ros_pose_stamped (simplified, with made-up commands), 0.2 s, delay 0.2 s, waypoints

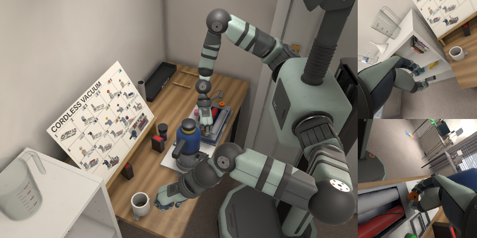R 356 -145 81, 1 -1 -100, -9 100 -1, 20, tips 13 21 104, 19 53 105, 5 55 106, -9 36 46. L 512 341 302, -1 -1 -100, -100 0 1, 26, tips 13 -20 105, 20 -58 106, 6 -58 105, -9 -34 55. Base. Camera 489 776 1092, -1 -70 -71, -100 1 0
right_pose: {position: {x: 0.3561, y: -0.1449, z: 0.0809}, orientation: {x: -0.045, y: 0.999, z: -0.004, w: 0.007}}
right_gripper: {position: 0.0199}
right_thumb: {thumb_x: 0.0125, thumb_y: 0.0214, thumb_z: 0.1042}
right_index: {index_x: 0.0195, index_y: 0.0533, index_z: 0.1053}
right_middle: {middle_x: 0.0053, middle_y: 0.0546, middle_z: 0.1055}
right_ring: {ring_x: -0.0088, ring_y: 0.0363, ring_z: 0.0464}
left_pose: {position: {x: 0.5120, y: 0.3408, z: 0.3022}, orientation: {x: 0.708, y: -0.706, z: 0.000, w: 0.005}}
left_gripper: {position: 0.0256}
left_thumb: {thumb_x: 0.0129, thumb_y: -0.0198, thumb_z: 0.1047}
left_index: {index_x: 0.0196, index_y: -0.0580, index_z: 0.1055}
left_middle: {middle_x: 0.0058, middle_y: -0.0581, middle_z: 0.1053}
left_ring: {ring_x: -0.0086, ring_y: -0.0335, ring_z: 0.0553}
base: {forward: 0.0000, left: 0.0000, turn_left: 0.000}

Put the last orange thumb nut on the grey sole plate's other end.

right_pose: {position: {x: 0.3555, y: -0.1428, z: 0.0793}, orientation: {x: -0.045, y: 0.999, z: 0.003, w: 0.016}}
right_gripper: {position: 0.0062}
right_thumb: {thumb_x: 0.0135, thumb_y: 0.0321, thumb_z: 0.1021}
right_index: {index_x: 0.0189, index_y: 0.0489, index_z: 0.1040}
right_middle: {middle_x: 0.0050, middle_y: 0.0480, middle_z: 0.1030}
right_ring: {ring_x: -0.0090, ring_y: 0.0355, ring_z: 0.0471}
left_pose: {position: {x: 0.5121, y: 0.3413, z: 0.3020}, orientation: {x: 0.709, y: -0.705, z: -0.001, w: 0.005}}
left_gripper: {position: 0.0255}
left_thumb: {thumb_x: 0.0131, thumb_y: -0.0202, thumb_z: 0.1047}
left_index: {index_x: 0.0196, index_y: -0.0581, index_z: 0.1055}
left_ring: {ring_x: -0.0086, ring_y: -0.0335, ring_z: 0.0554}
base: {forward: 0.0002, left: 0.0001, turn_left: 0.000}
